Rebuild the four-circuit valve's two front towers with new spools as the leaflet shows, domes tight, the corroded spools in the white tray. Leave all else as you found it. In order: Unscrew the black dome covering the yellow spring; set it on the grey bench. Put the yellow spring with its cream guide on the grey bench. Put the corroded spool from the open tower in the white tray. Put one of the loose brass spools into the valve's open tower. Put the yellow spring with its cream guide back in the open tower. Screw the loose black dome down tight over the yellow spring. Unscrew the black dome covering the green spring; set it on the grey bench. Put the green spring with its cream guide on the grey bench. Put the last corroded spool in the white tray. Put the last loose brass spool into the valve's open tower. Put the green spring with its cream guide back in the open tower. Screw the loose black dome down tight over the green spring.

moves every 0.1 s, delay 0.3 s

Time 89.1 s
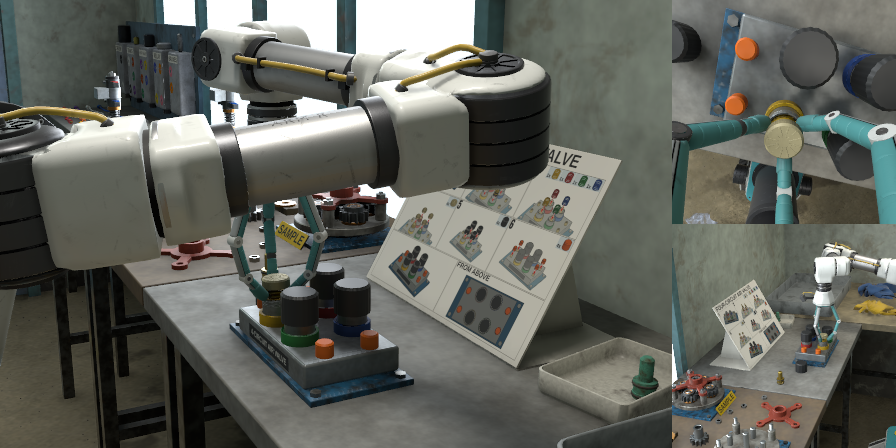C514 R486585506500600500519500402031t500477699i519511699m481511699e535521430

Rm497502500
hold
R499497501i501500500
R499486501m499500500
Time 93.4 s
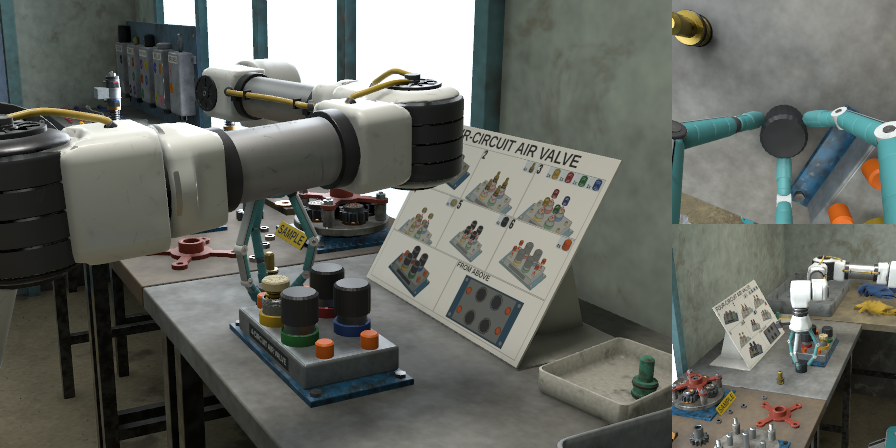C514 R482598544500600500542500409042t500473699i523513700m475514699e522528462

R499480500m520489493
R499464501
R499449501
R499441499500499500500e496469499
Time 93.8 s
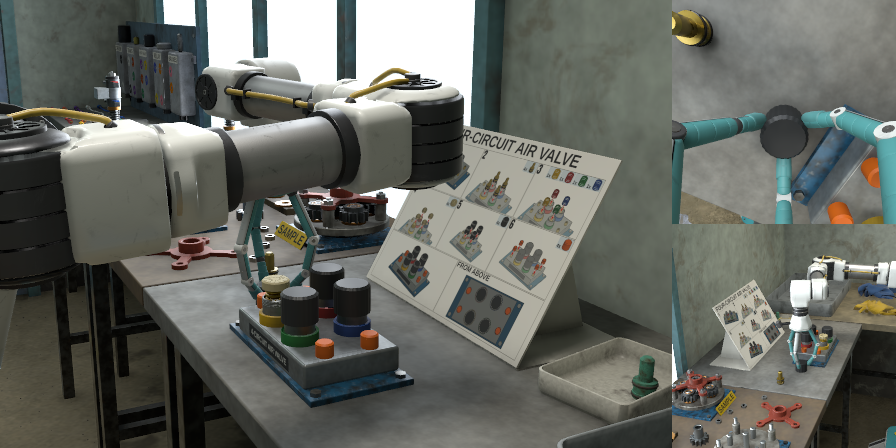C514 R482596544500600500542500409039t500475698i522513699m477514699e522527462

R499441495500497500500e496468497
R500449488500496500500
R501462479499495500500
R503476467499495500500
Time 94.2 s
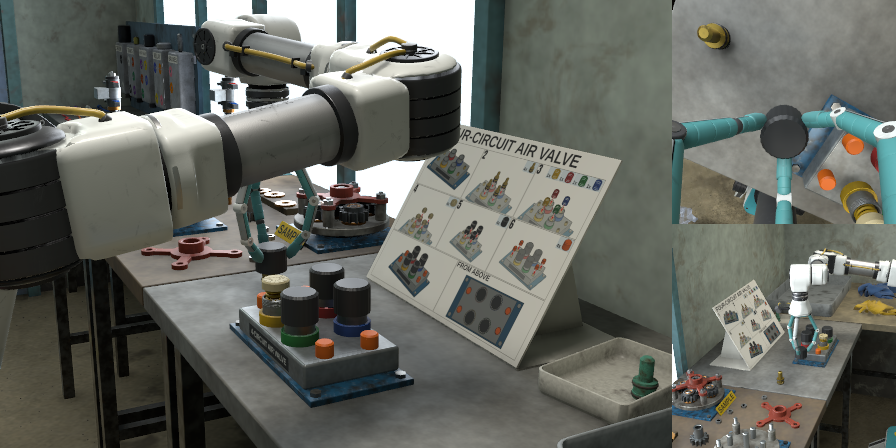C514 R482578544500600500543500410039t500475698i522513699m477514699e521518462

R504487455499494500500
R505494445500494500500e523500455
R505497438500493500500
R505500439500493500500t500514496i478489493m520488493
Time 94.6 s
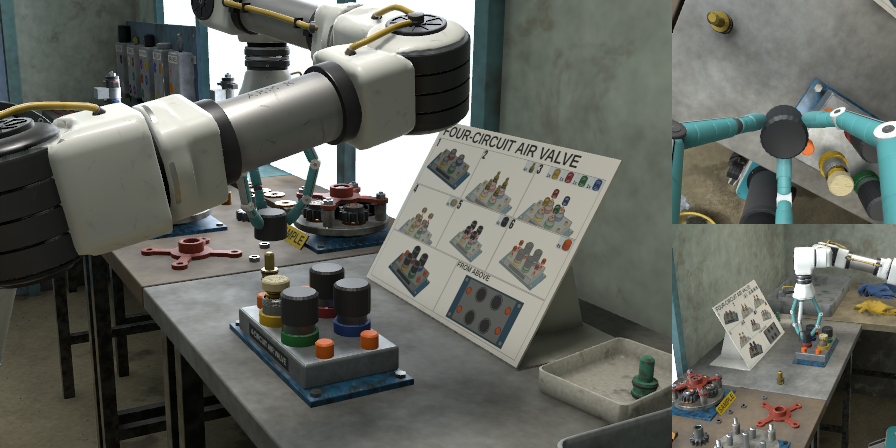C514 R483568534500600500548500412039t500475698i522513699m477514699e524513454

R505503444499494500500
R504509457499495500500
R501514472499496500500
R500514486
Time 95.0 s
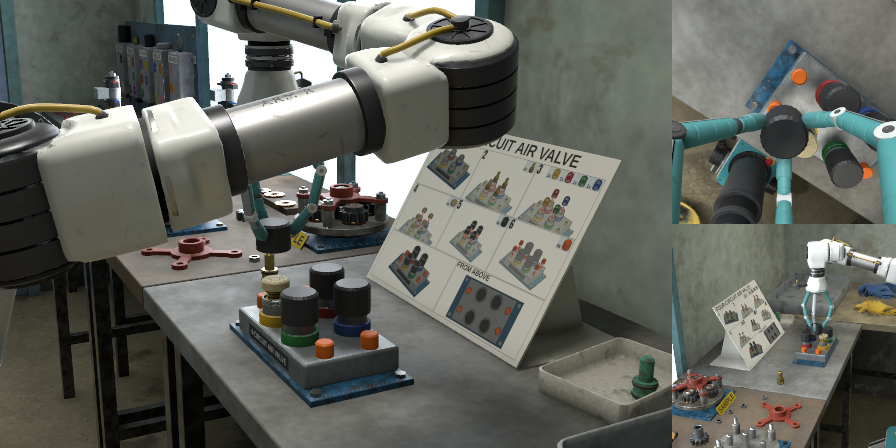C514 R485568514500600501555501416039t500475698i522513699m477513699e532515437

hold
hold
R498500500499500500500m521489493
hold
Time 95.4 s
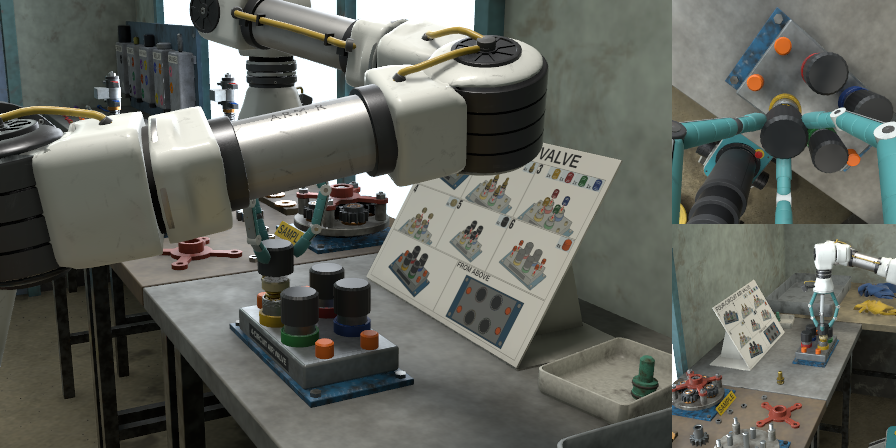C514 R486573507500600501558500418039t500475698i522513699m476513699e534518431

hold
R499504500
R499509500e502504496
R499513500
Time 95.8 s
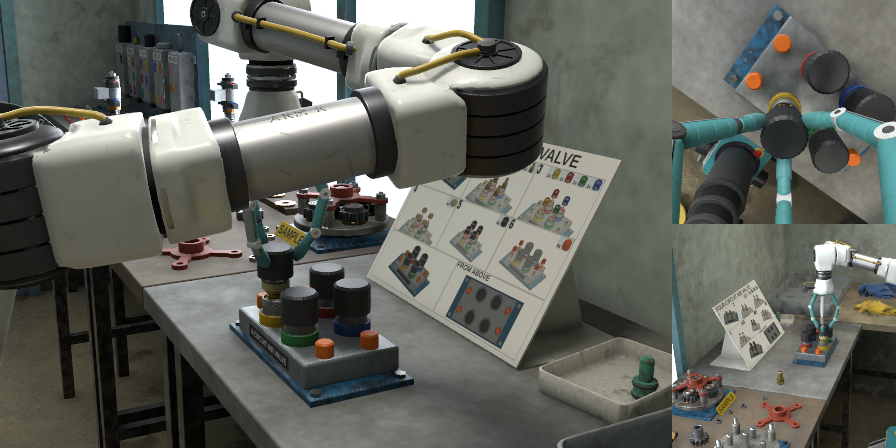C514 R486573506500600500558500418039t500475698i522513699m477514699e534518432

R499513500
R499512500
R499511500
R499509500
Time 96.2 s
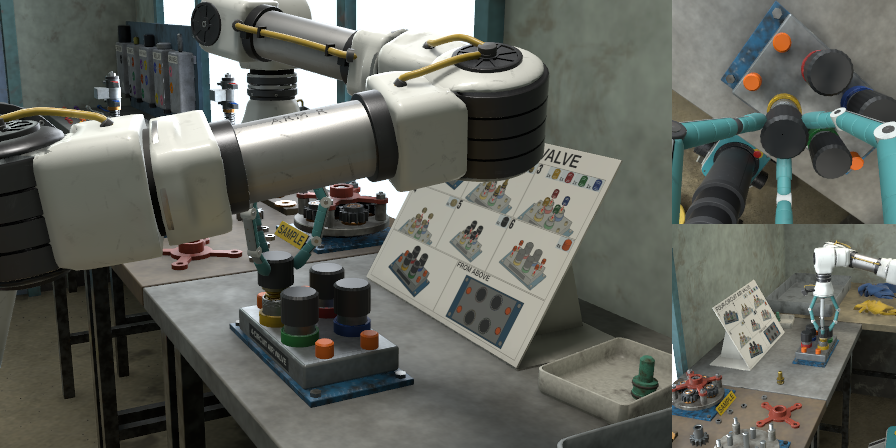C514 R486577506500600500558500418039t500475698i522513699m477514699e535520431

R499507501500504500500
R499504501500523500500
R499501500500545500500
R498500500500561499500e499487496
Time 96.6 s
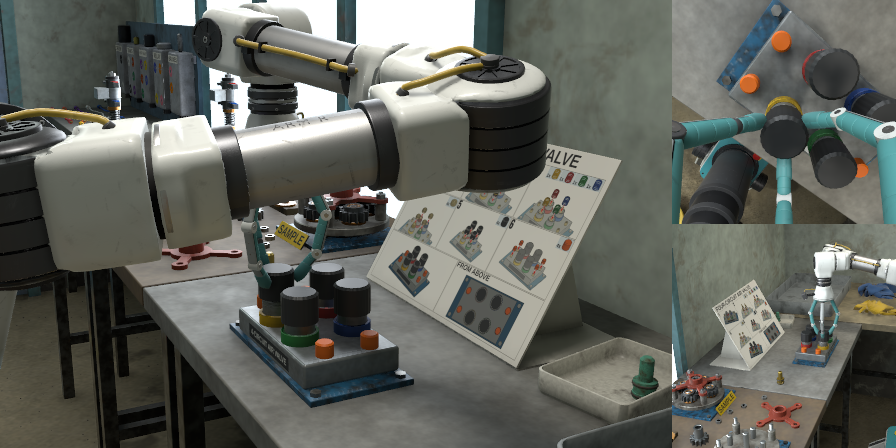C514 R486580506500600500557500418039t500475698i522513699m477514699e535522431

R498500500500569499500
R498499500500571500500
R498500500501572500500t500514497i477491493m520490494e499486493
R499499500501572500500
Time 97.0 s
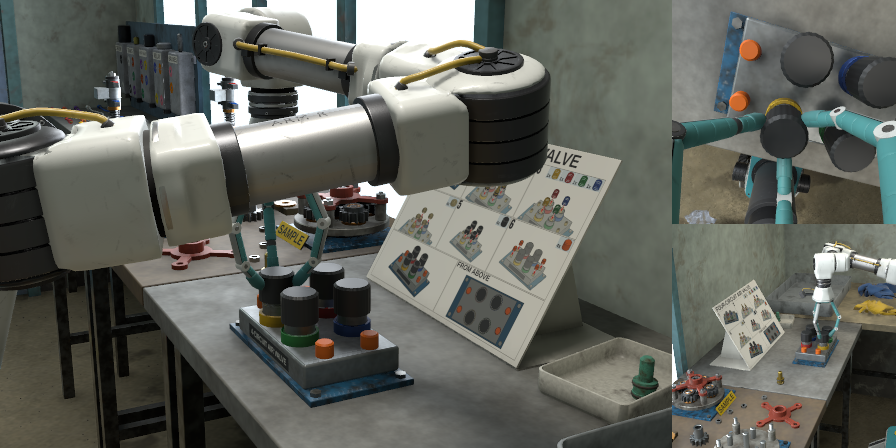C514 R486581506500600500501500400039t500475698i523512699m477514699e535518430

R498499500500572500500e497483495
R498500500500571500500
R498500500500571500500e497483495
R498500500500572500500
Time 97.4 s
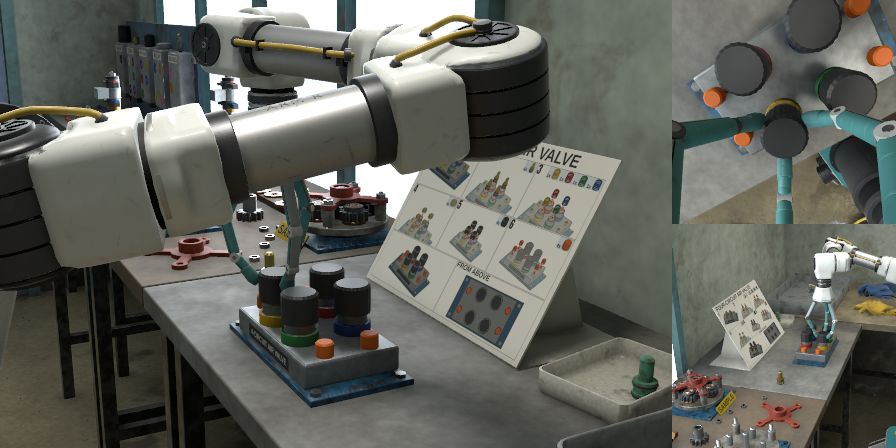C514 R486581506500600500426500432039t500475699i523512699m478514699e534513429

R498500501500572500500
R498499501500572500500e495481496
R498499501500572500500i476492493m520489494
R498500501500572500500
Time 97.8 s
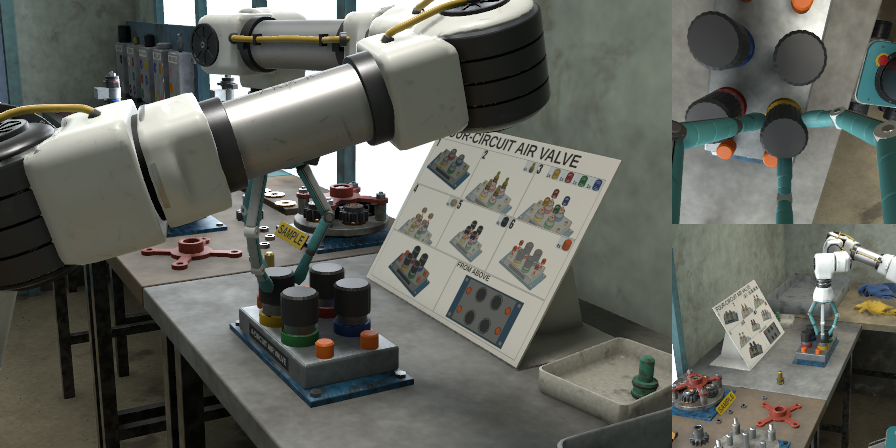C514 R486581506500600500400500509039t500475699i523512699m478514699e533507428

R498500501500572500500e494481496
R499500501500572500500
R499500501500572500500
R499500501500572500500e493482496
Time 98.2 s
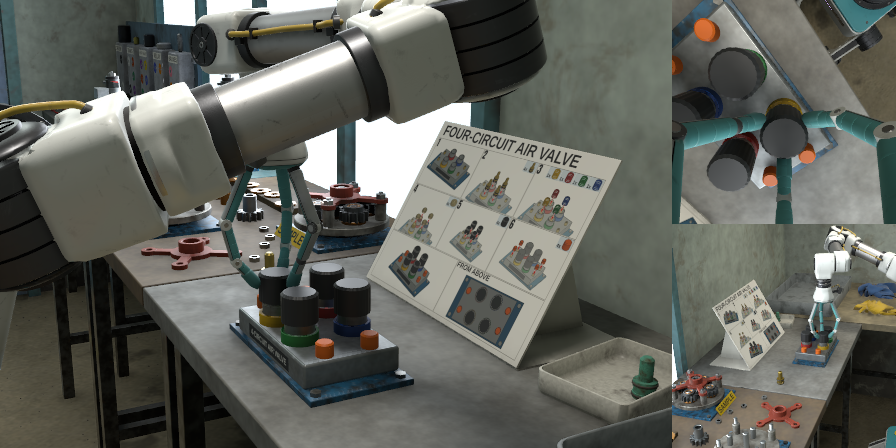C514 R486581506500600500440500580039t500474699i522512699m477513699e530500427

R499499501500571500500
R499500501500571499500e490477496
R499500501500572499500
R499500501500572500500
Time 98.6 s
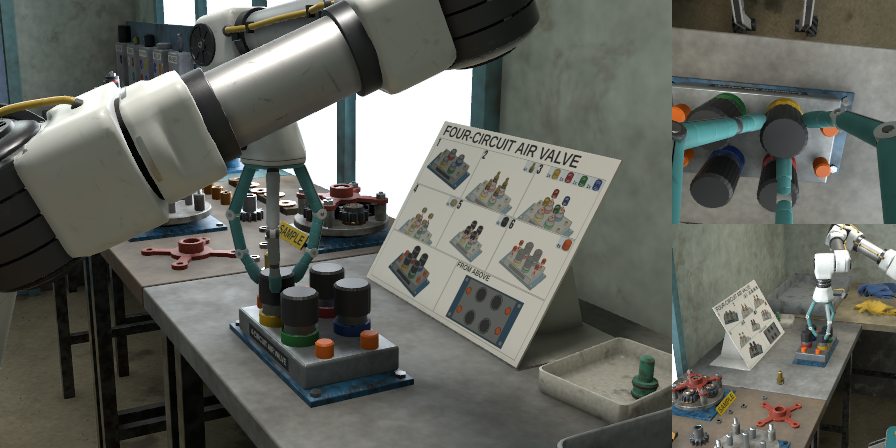C514 R486581506500600500518500598039t500475699i522513699m477513699e528493427

R499500500500572500500e488478497
R499500500500572500500
R499500500500572500500e484475499
R499500500500572500500
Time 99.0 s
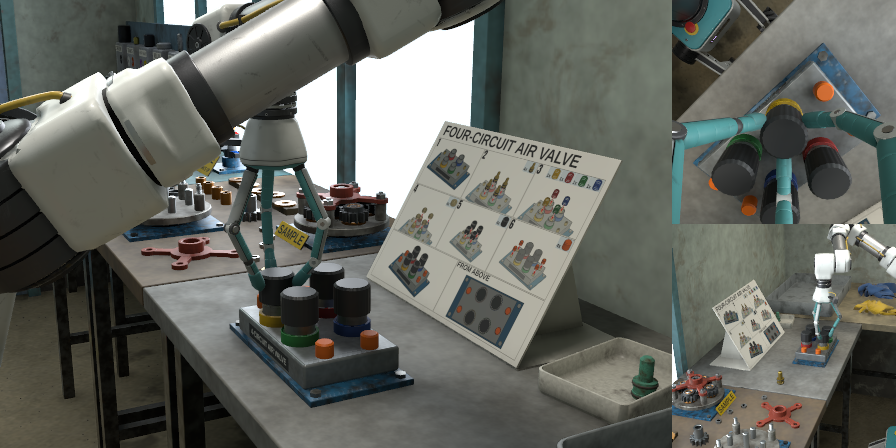C514 R486581506500600500585500553039t500475699i522513699m477513699e523486427

R499500500500568500500
R499500500500549499500
hold
hold
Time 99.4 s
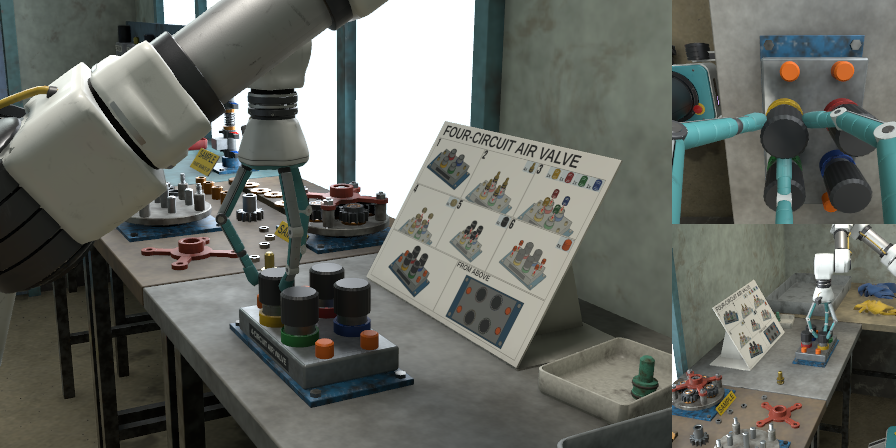C514 R486581507500600500596500473039t500475699i522513699m477514699e518477427

hold
hold
hold
R499499500500499500500t500507498i488495497m511495497
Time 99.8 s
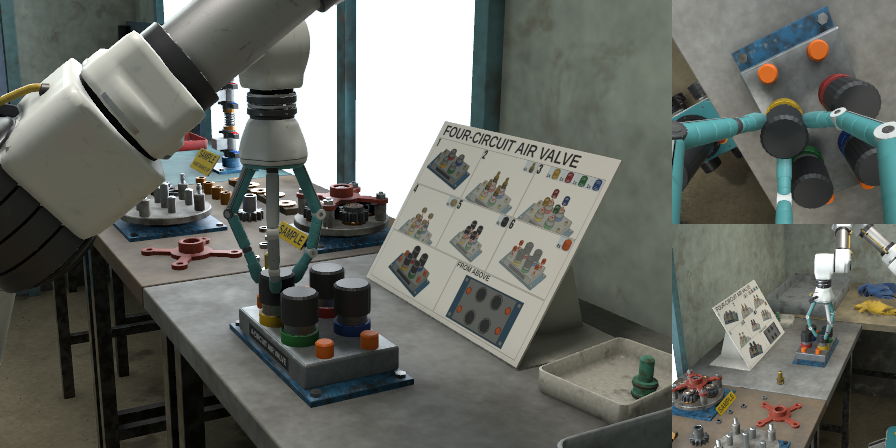C514 R486581507500600500588500452039t500475699i522513699m477514699e516475427

R499500500500498500500t500501500i500500501m500500501
R499500500500497500500t500499500i501500500m499500500
R499500500500492500500t500498500i501501500m499501500
R499499500500474500500t500498500i501501500m499501500e508510498
R499499500500454500500t500498500i502501500m498502500
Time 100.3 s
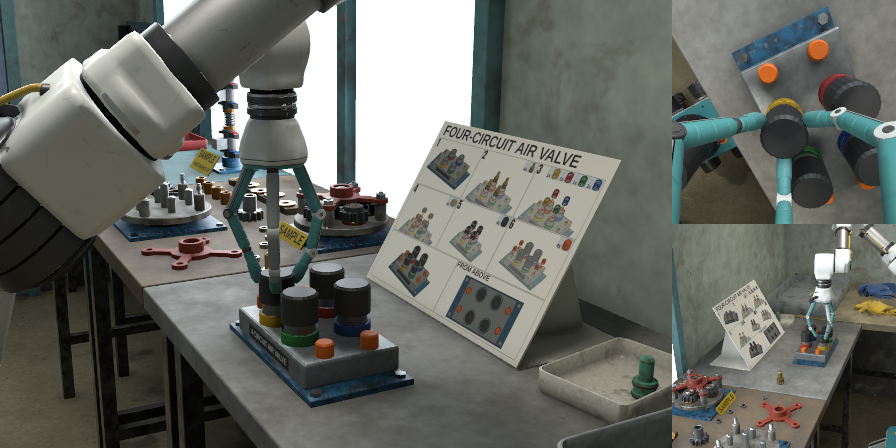C514 R486581506500600500589500453042t500473699i524513700m475514699e516475427

R499499500500440500500t500497500i503501500e516522498
R498499500500434500500
R499499501500432500500t500498500i502501500m499500500
R498499501500431500500m499500500e516525498
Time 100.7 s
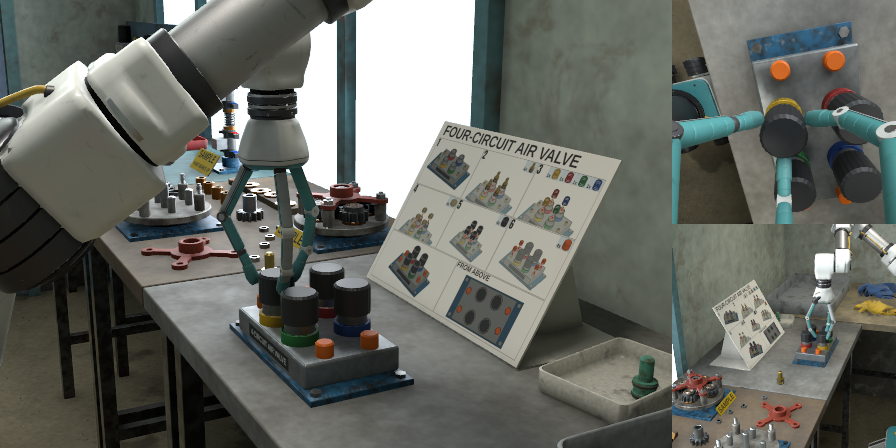C514 R486581506500600500600500494047t500470699i526515700m474516699e519479426

R499499501500431500500t500499500
R499499500499431500500
R499499500500431500500e512524501
R499499501500431500500
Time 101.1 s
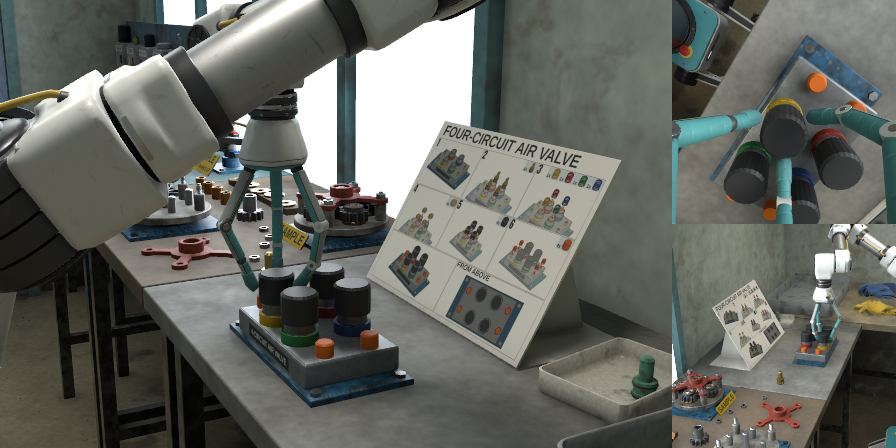C514 R486581506500600500574500567051t500468699i528516700m473516699e525488426

R498499501500431500500
R498499500500431499500e510522500
R499499500500432499500
R499499500500432499500e507518500
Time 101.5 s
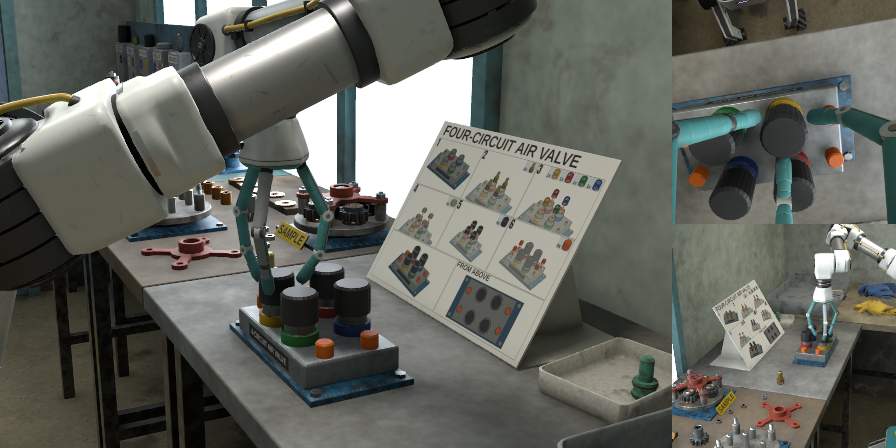C514 R486581506500600500503500600051t500468699i528516700m472516699e529495426

R499499500499431500500
R498499501499431500500
R498500501499431500500e507520501
R499499501500431500500
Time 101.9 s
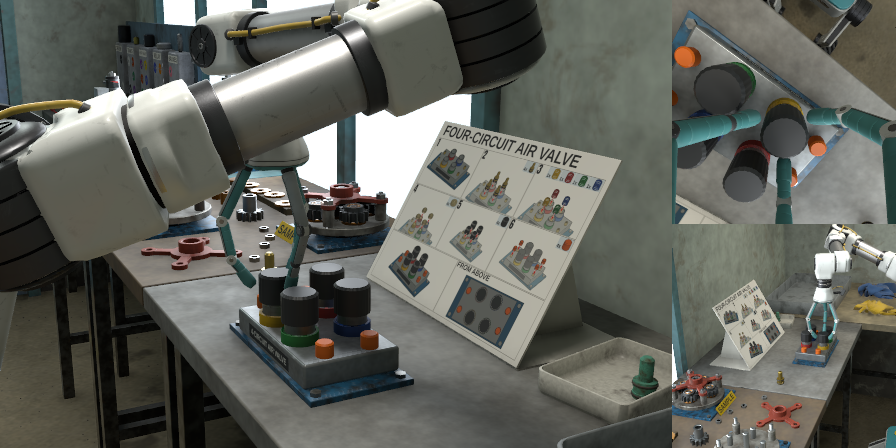C514 R486581506500600500430500572051t500468699i528516700m472516699e531502427

R499499501500431500500
R499499500500431500500e505519501
R499499500500431500500
R498499500500431499500
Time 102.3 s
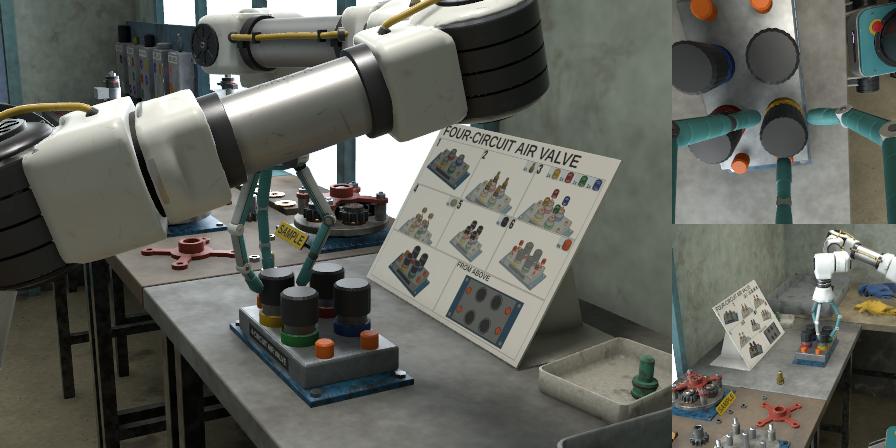C514 R486581506500600500400500500051t500468699i528516700m472516699e533508428

R498499500500431499500e504518501
R498499501500431500500
R499499501500431500500e503516500
R499499500500431500500
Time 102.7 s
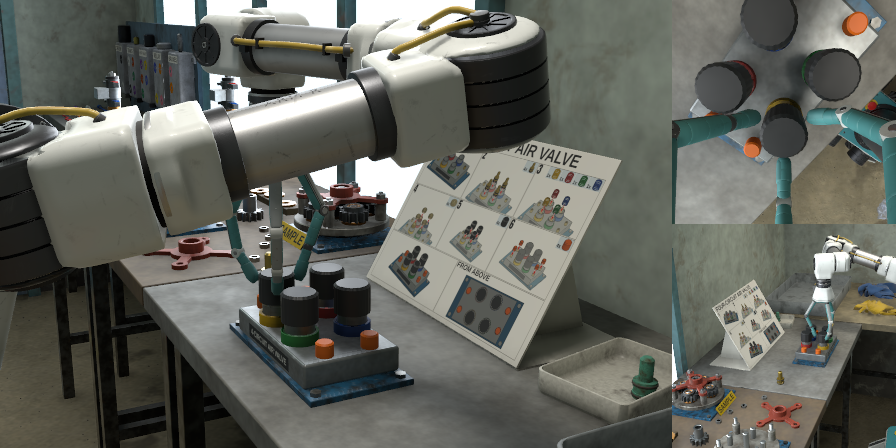C514 R486581506500600500431500428051t500468699i528516700m472516699e534514429

R499499500500431500500
R498499500500435500500e502514501
R498500501500454500500
R499499501500475499500
